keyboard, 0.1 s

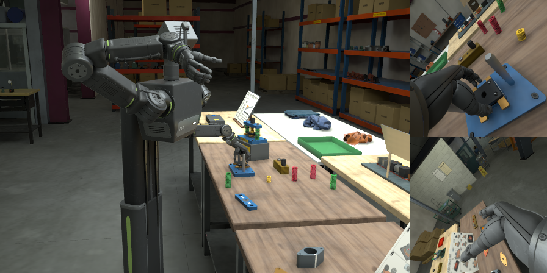R 25 72 1177, 94 23 -25, -32 30 -90, 81, tips 13 -10 103, 18 89 104, 3 90 105, -11 90 102, -24 88 86. L 204 652 2159, 1 100 1, -99 1 -14, 54, tips 13 -6 105, 21 -72 105, 5 -72 105, -8 -36 47, -18 -35 43. Base. Camera 714, 0 23 97, 100 0 0

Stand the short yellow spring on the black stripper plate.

L> d1 r17 s1 k2 q3 z4 little 1 1 0
